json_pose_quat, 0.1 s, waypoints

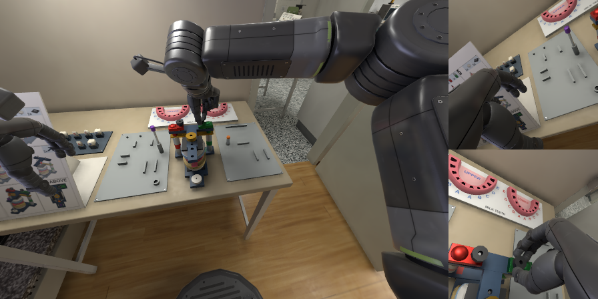R 564 -31 979, 0 1 -100, 95 -31 -1, 13, tips 14 32 124, 24 60 125, 7 61 125, -10 40 61, -21 40 55. L 394 248 1013, 1 0 -100, -99 -17 -1, 74, tips 15 -2 124, 24 -91 126, 7 -92 125, -10 -40 66, -21 -39 59. Base. Camera 170 -16 1250, 67 -16 -72, -20 -98 4
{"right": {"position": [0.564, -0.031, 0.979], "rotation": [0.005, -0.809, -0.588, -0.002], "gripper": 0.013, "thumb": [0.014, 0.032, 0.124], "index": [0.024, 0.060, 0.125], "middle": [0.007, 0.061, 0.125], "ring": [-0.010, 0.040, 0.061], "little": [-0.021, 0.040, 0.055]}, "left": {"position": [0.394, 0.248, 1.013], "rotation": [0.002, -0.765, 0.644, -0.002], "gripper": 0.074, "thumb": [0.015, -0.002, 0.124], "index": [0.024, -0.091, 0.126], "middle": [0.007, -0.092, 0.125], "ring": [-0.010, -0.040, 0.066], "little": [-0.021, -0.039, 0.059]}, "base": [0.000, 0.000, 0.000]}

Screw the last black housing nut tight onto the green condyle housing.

{"right": {"position": [0.565, -0.031, 0.980], "rotation": [0.000, -0.966, -0.259, 0.000], "gripper": 0.001, "thumb": [0.016, 0.044, 0.120], "index": [0.023, 0.052, 0.123], "middle": [0.006, 0.055, 0.123], "ring": [-0.009, 0.041, 0.057], "little": [-0.021, 0.041, 0.052]}, "left": {"rotation": [0.002, -0.767, 0.642, -0.001], "gripper": 0.075, "ring": [-0.010, -0.040, 0.065]}, "base": [0.000, 0.000, -0.001]}
